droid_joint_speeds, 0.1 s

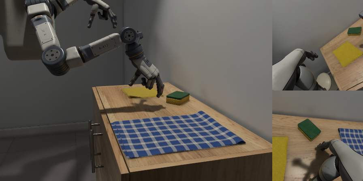R joints 13 43 6 97 43 -87 36, 445 -355 68, -10 35 -93, 84 -48 -27, 96, tips 15 -12 123, 24 105 124, 6 106 125, -10 40 66, -22 39 60. L joints 122 9 -84 119 88 -97 110, 320 -56 306, 0 0 -100, -100 0 0, 96, tips 15 12 123, 24 -105 124, 6 -106 125, -10 -40 66, -22 -39 60. Torso joints 573. Camera 180 -1264 309, 24 94 -25, 97 -24 0

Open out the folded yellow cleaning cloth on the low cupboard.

[0.64, -0.07, -0.89, -0.36, -0.47, 0.07, 0.66, 0.00, 0.000, 0.000, 0.000, 0.000, 0.000, 0.000, 0.000, 0.000, 0.000, 0.000, 0.000, 0.000, 0.000, 0.000, 0.000, 0.01, 0.00, 0.01, -0.01, 0.01, -0.01, -0.01, 0.00, 0.000, 0.000, 0.000, 0.000, 0.000, 0.000, 0.000, 0.000, 0.000, 0.000, 0.000, 0.000, 0.000, 0.000, 0.000, -0.005]
